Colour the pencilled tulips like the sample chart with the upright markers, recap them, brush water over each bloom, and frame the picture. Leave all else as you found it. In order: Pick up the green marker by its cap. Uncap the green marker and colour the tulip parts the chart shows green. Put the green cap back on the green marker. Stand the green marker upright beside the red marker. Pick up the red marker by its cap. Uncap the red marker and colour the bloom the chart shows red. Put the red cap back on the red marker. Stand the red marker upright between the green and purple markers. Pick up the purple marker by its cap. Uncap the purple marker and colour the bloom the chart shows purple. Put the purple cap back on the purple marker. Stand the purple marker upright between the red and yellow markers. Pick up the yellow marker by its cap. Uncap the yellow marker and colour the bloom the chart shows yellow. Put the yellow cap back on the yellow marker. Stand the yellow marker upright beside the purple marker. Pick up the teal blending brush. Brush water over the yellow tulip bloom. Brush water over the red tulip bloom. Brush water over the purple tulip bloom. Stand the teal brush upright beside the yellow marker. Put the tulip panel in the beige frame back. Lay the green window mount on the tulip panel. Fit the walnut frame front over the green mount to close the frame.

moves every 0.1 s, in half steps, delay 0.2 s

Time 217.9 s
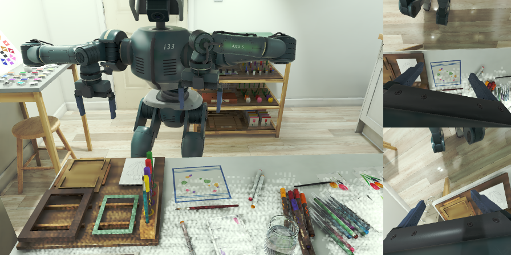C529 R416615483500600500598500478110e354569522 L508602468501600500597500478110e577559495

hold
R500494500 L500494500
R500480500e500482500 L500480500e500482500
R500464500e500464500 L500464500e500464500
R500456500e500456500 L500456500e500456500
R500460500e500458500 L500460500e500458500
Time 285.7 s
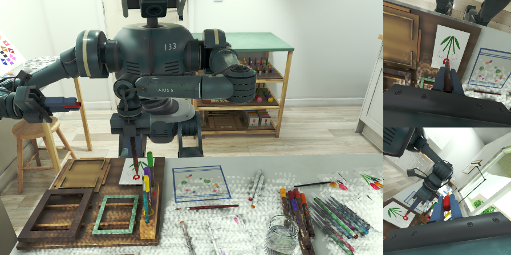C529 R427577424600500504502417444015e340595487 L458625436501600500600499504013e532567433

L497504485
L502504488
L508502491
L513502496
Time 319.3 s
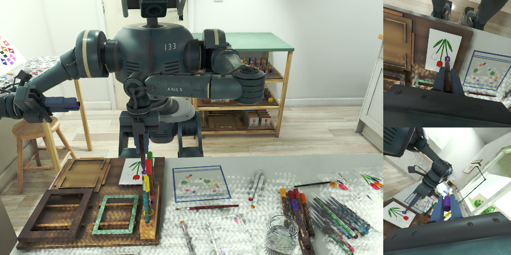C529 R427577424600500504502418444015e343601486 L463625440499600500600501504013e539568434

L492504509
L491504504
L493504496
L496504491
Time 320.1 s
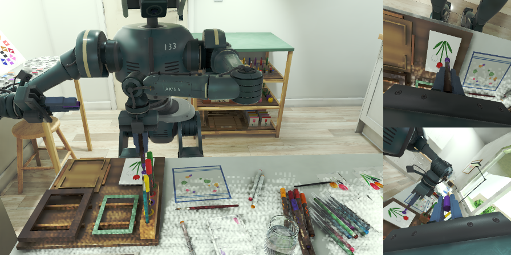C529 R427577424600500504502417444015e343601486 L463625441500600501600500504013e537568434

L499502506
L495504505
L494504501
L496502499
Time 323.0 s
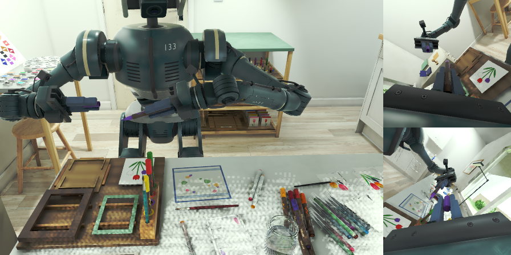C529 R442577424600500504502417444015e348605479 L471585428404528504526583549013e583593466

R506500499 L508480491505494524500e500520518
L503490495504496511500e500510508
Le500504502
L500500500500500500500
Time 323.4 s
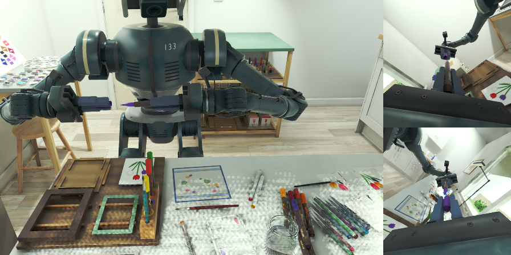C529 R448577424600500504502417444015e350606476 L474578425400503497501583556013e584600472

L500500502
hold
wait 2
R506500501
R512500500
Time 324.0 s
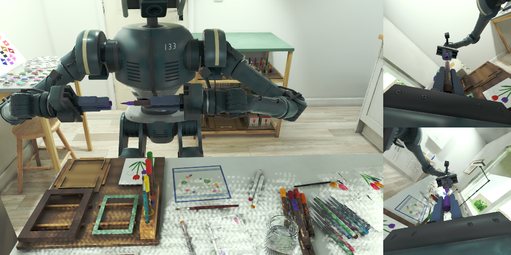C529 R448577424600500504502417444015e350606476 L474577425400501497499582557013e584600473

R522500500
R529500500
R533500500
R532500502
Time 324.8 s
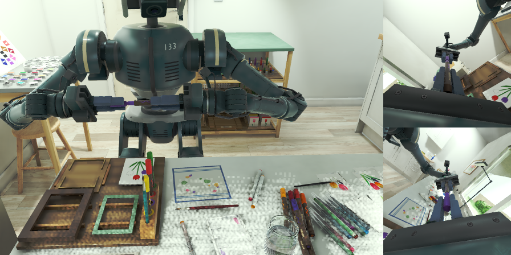C529 R458577425600499504502417444015e354608471 L474577425400501497499582557013e584600473

R526500501500500502500
R524500501
R524500503
R522500504e507498487
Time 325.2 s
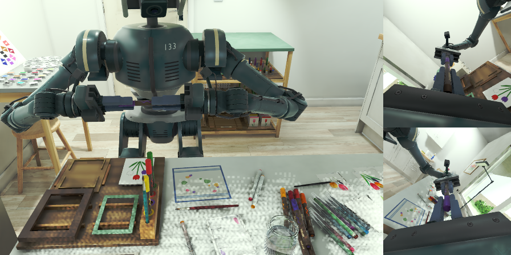C529 R463577425600500504502417444015e357608467 L475577425400501496499582557013e584600473

Re506496489
hold
hold
hold
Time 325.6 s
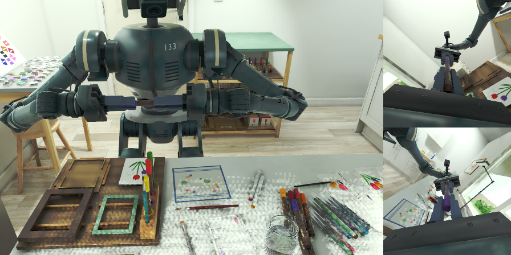C529 R464576424600500504502417444015e357608466 L476577424400501496499582557013e584600474

R504502503
R493502503
R487500502
R488500500
R492500500
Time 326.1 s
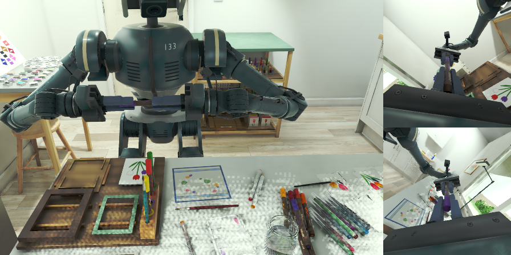C529 R463577425600500504502417444015e357608467 L475577425400501496499582557013e584600473

R494500499
hold
hold
L504500501500500500521
hold
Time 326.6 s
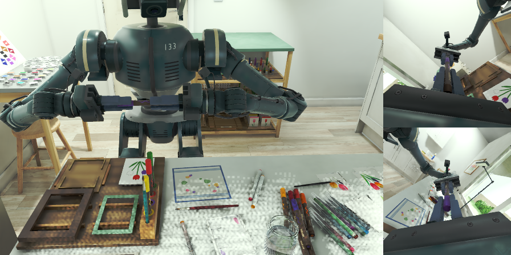C529 R462577425600500504502417444015e356608468 L474577425400501496499582557013e584600473

hold
hold
hold
hold
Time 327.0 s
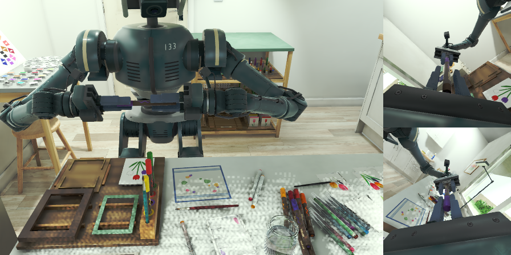C529 R461577425600500504502417444015e356607468 L474577425400501496499582557035e584600473

L504500499
L514500501
L533500500
L553498502
R501502494497498505500 L567500503
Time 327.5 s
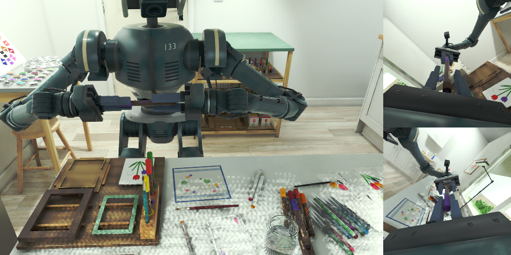C529 R461577425600500504502417444015e356607468 L476577425400501496499582557034e584600474

R503504484491496515500 L571500502
R506508469485494525500 L559500502
R509514457478494538500 L540498502
R508516449472492547500 L522500500
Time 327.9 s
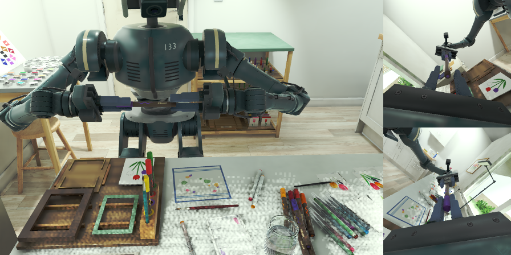C529 R462577423600505505507416446015e356606466 L489577425400501496499582557034e590598483

R507516444470490549500 L508500500
R505516444472490549500
R505518446472490549500
R504524452472488549500
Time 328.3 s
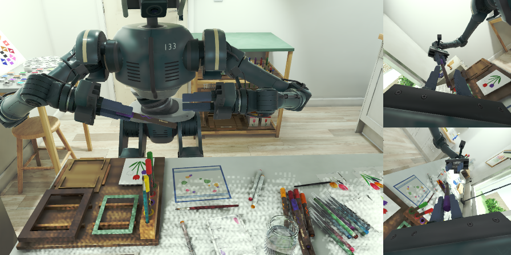C529 R463580413592537507537415464015e362595451 L495577426400501496499582557034e592597486

R504534462474484550500
R502542470476482548500
R501548474478480549500
R504552480482478549500
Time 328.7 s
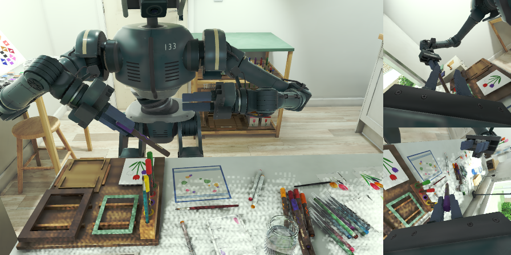C529 R463586402572569505569429485015e372582440 L494577426400501496499582557034e592597486

R509552487484476550500
R511552494485478546500
R513550498488480540500
R510542500492486529500
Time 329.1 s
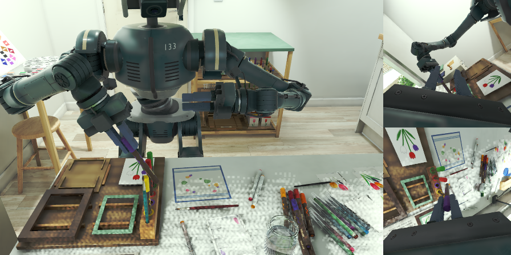C529 R464597397541591503591458507015e384574433 L494577426400501496499582557034e592597486

R506528499497492516500
R502516500
hold
hold
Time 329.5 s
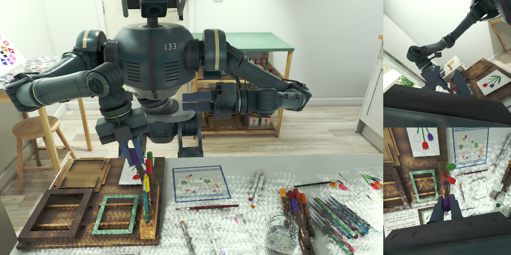C529 R466605397520598501596480519015e392572430 L495577426400501496499582557034e592597486

hold
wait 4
R502506500
R502512500
R500514500500504500500
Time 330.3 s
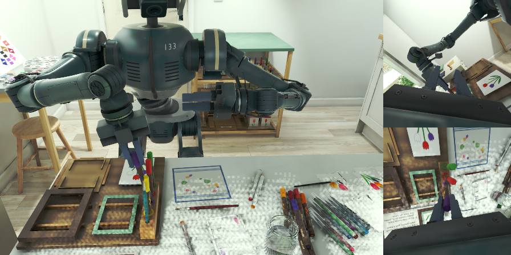C529 R466606397520598501596480519015e392572430 L494577426400501496499582557034e592597486

R498512500500508500500
R492508500502514500500
R490504500504520501500
R500504500505526507500
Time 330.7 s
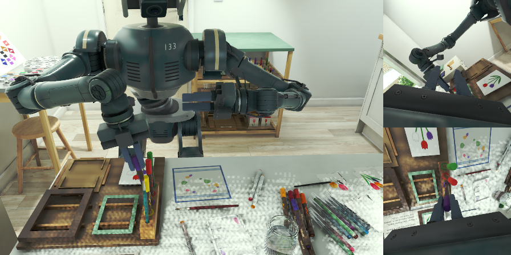C529 R467609397520598500597480516015e392574431 L494577426400501496499582557034e592597486

R514506501505530517500
R522508500504532521500
R522508500502530521500
R514506501502518513500
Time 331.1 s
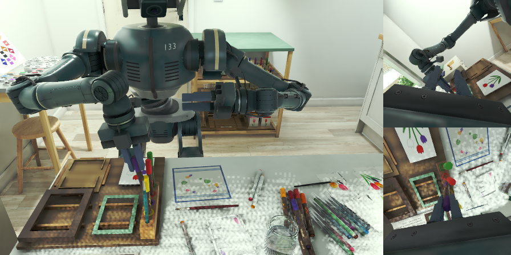C529 R467610397515599500599485498015e394573430 L494577426400501496499582557034e592597486

hold
R500500500
hold
hold
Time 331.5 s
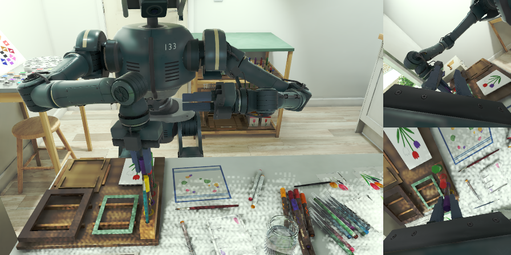C529 R470611397506600500598494483015e401571429 L495577426400501496499582557034e592597486

hold
R506510501501514506500
R512520500500528510500
R510526500500532510500
R504526501501530504500
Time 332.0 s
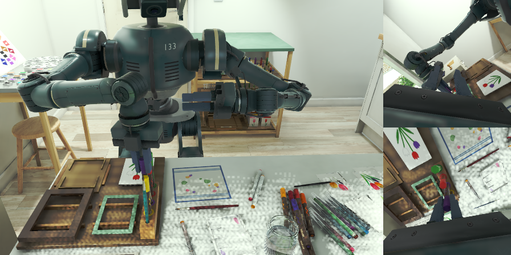C529 R470612397504600500598496479015e402571429 L494577426400501496499582557034e592597486

R500520500500518500500
R500514500
hold
R500502500500500500519
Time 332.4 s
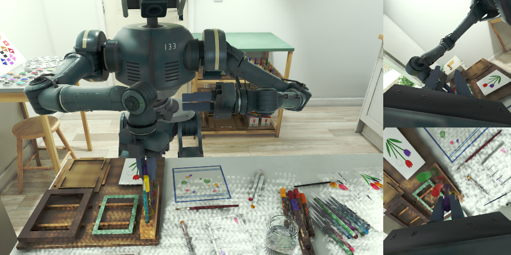C529 R472617397500600500592500460015e405573428 L494577426400501496499582557034e592597486

R500500500
hold
hold
R500498500
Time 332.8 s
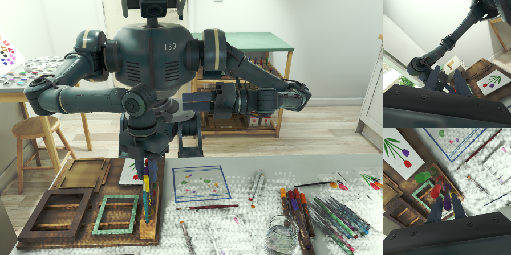C529 R472618397500600500592500460028e405573429 L494577426400501496499582557034e592597486

R500490500
R500478500
R501462496
R500450488
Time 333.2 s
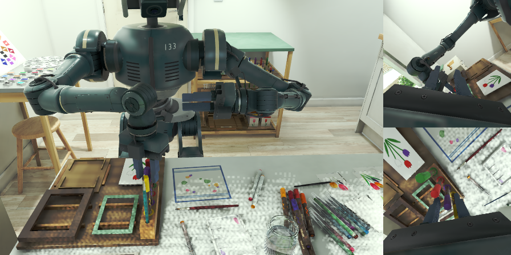C529 R472617397500600500592500460034e405573428 L494577426400501496499582557034e592597486

R501456474
R501470464
R503486464
R502496472
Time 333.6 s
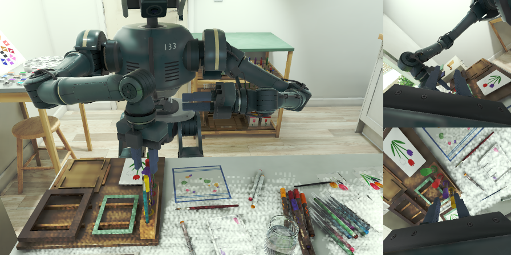C529 R472608395500600500592500460034e407568428 L494577426400501496499582557034e592597486

R501500486
hold
hold
hold
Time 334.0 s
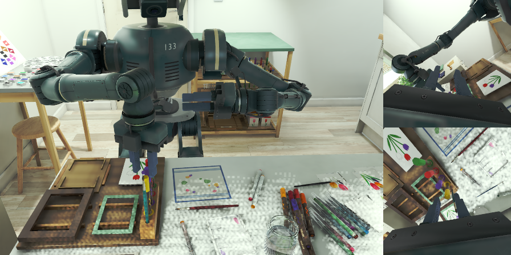C529 R472606389500600500592500460034e411566428 L494577426400501496499582557034e592597486

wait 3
R500506498
R500514498
R500526500
R500536500
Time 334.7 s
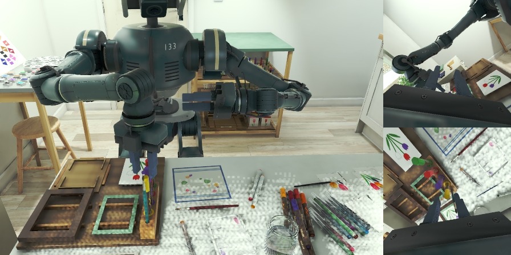C529 R472607388500600500592500460034e411566428 L494577426400501496499582557034e592597486

R500540500
R500540500
R498530500
R500520500
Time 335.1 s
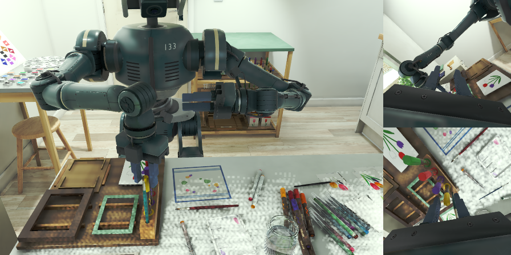C529 R472615389500600500592500460034e410570428 L494577426400501496499582557034e592597486

hold
R500502500
R500500500500500502466
hold
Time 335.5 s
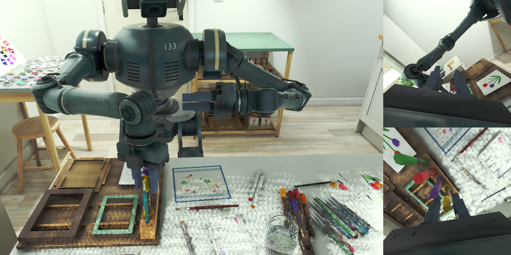C529 R472618389500600500592500460034e410572428 L494577426400501496499582557034e592597486

R500500500500500500500
hold
hold
hold
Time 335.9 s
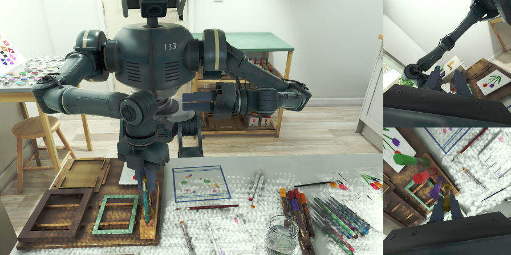C529 R472618388500600500592500460015e410572428 L494577426400501496499582557034e592597486

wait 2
R500488500
R500472500 L498502500
R500448500 L498502502
R500430500
R498422500502500492500
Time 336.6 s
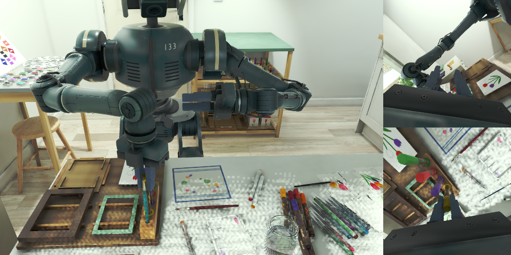C529 R472615388500600500592500460015e410570428 L494577426400501496499582557034e592597486

R496426501501502484500
R490436500502504470500
R487446502503504456500
R486456507505504446500
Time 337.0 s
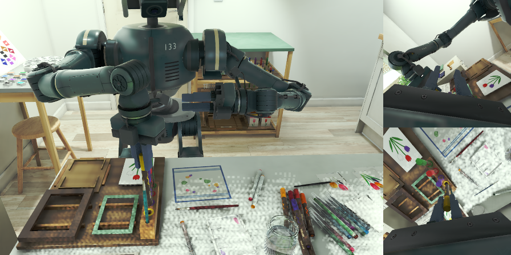C529 R472600389506600500591495460015e408564428 L494577426400501496499582557034e592597486

R487460516505504444500
R487462524507506444500
R488464530507506444500
R488470538508504442500
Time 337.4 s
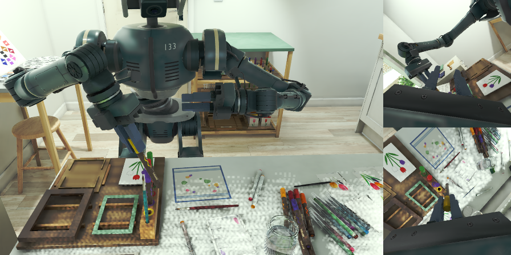C529 R469590390541591501582463457015e392569430 L494577426400501496499582557034e592597486

R489474547508502442500
R489478557507502444500
R489482567509502445500
R488484571509502443500
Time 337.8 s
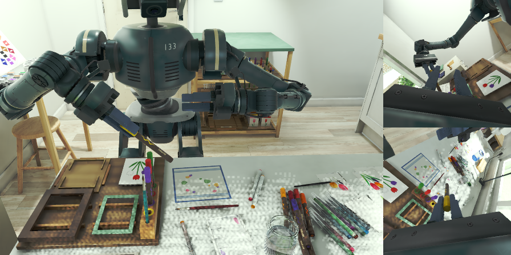C529 R467583399575566503559435452015e375583438 L494577426400501496499582557034e592597486

R488484571508502442500
R486484569507502446500
R487484563508502451500
R489488547506500462500
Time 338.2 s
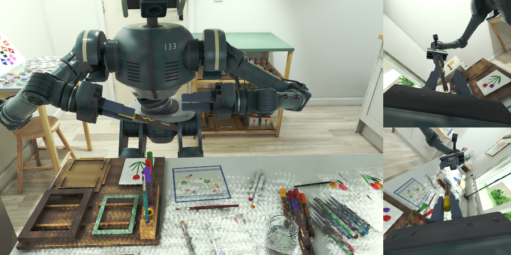C529 R464579414595530504527420447015e363600454 L494577426400501496499582557034e592597486

R492494529503500476500
R497496514502500488500
hold
hold
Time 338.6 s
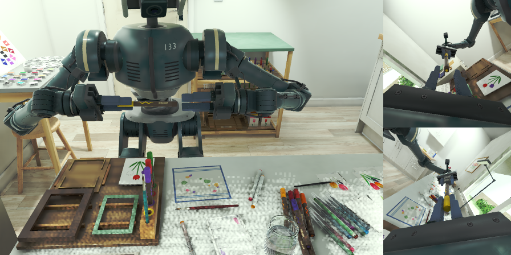C529 R462577424600502504504417444015e359611467 L494577426400501496499582557034e592597486

hold
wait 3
L492500500
L482498500
L462498498
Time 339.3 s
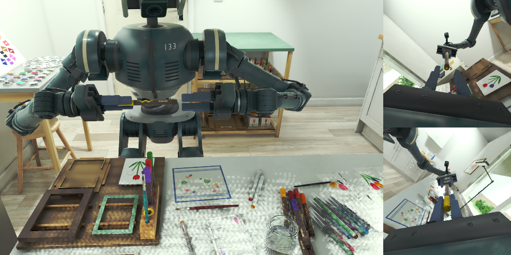C529 R462576425600500504502418443015e359612468 L494577426400501496499582557034e592597486

L444500497
L433500497
L431500496
L445500497
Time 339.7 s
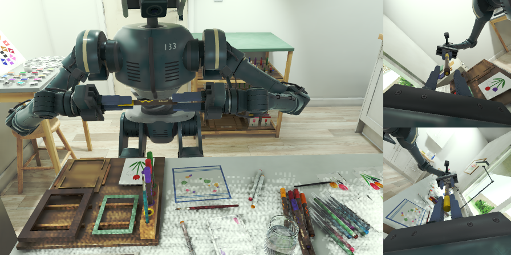C529 R462576425600500504502418443015e359612468 L486577425400501497499582557034e589599481

L465500499
L484500499
hold
hold
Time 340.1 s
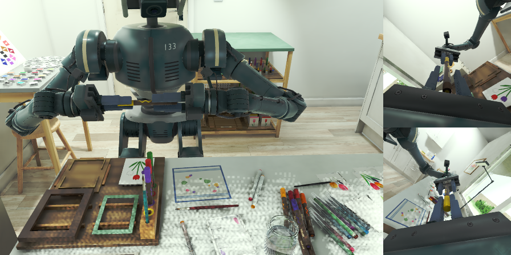C529 R462576425600500504502418443015e359612468 L475577425400501497499583556034e583601473

L500500500500500500466
hold
hold
hold
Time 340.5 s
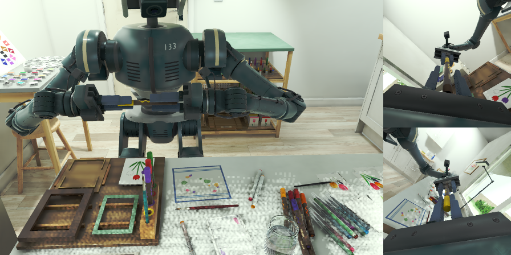C529 R462576425600500504502418443015e359612468 L474577425400501497499582557032e583601473

hold
hold
hold
hold
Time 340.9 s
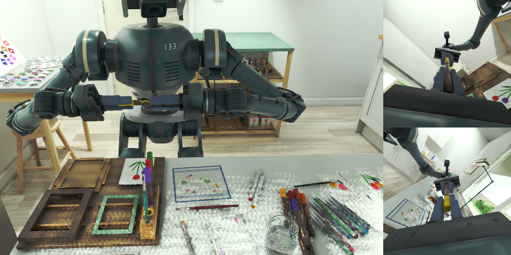C529 R462576425600500504502418443015e359612468 L474577425400501497499582557013e583601473

R496500499
R488500500
R472500498
R451500498
R427502498 L500502500
R405502495 L497506504499502496500
